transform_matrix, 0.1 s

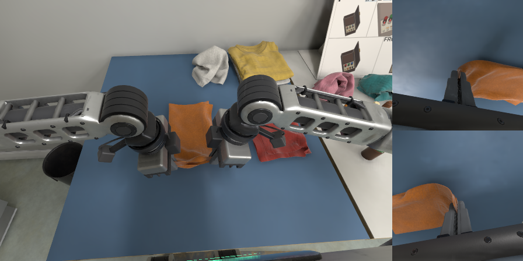R 319 -69 128, 4 24 -97, -100 1 -4, 3. L 313 33 126, 3 -23 -97, 100 -2 4, 3. Base. Head -5 55. Camera 112 -6 545, 57 -5 -82, -9 -100 0
right matrix: 0.000 -0.999 0.042 0.319 -0.970 0.010 0.242 -0.069 -0.243 -0.041 -0.969 0.128; gripper: 0.003
left matrix: 0.026 0.999 0.034 0.313 0.974 -0.017 -0.228 0.033 -0.227 0.039 -0.973 0.126; gripper: 0.003
base: 0.000 0.000 0.000
head: -0.088 0.959

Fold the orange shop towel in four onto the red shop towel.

right matrix: -0.001 -0.999 0.042 0.320 -0.971 0.011 0.240 -0.069 -0.240 -0.040 -0.970 0.129; gripper: 0.002
left matrix: 0.026 0.999 0.035 0.314 0.974 -0.017 -0.227 0.034 -0.226 0.040 -0.973 0.127
